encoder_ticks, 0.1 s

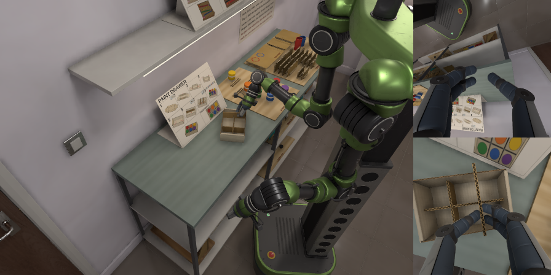R joints 40 -14 117 40 -103 57, 388 -370 951, 36 -15 -92, -13 -99 11, 0, tips 0 -9 145, 12 7 147, -12 8 146. L joints 29 -14 138 16 -85 -166, 395 301 1076, 15 -35 -92, 86 50 -5, 20, tips 0 19 145, 12 -18 147, -12 -18 147. Torso joints 759. Base. Camera 458 840 2062, 6 -67 -74, -100 -7 -2
2507,1885,3376,2504,874,2700,0,0,-9,145,12,7,147,-12,8,146,2381,1890,3614,2235,1086,156,20,0,19,145,12,-18,147,-12,-18,147,759,0,0,2048

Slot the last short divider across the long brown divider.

2521,1868,3356,2512,910,2654,0,0,3,140,12,-7,141,-12,-3,141,2381,1890,3614,2235,1086,156,20,0,19,146,12,-19,147,-12,-18,146,759,0,0,2048
